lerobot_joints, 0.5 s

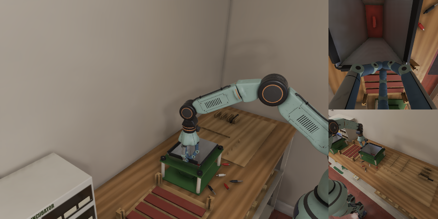R joints -13 42 75 -1 61 -140, 575 139 989, -4 -1 -100, -90 44 4, 5, tips 0 -10 144, 6 1 145, -14 7 146. Torso joints 311. Base. Camera 62 1037 1739, 53 -72 -44, -80 -60 2
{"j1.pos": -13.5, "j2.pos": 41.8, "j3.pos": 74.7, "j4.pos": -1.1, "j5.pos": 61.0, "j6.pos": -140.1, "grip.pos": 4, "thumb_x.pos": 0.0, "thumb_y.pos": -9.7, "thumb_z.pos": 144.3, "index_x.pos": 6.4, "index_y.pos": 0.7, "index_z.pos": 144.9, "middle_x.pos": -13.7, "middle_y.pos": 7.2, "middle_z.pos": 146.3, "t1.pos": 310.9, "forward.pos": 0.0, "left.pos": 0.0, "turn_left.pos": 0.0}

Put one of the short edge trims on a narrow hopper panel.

{"j1.pos": -13.8, "j2.pos": 42.3, "j3.pos": 74.4, "j4.pos": -1.1, "j5.pos": 60.9, "j6.pos": -139.8, "grip.pos": 0, "thumb_x.pos": 0.0, "thumb_y.pos": -1.7, "thumb_z.pos": 140.3, "index_x.pos": -8.6, "index_y.pos": -3.4, "index_z.pos": 136.6, "middle_x.pos": 3.4, "middle_y.pos": -1.9, "middle_z.pos": 137.2, "t1.pos": 310.9, "forward.pos": -0.1, "left.pos": 0.1, "turn_left.pos": 0.0}
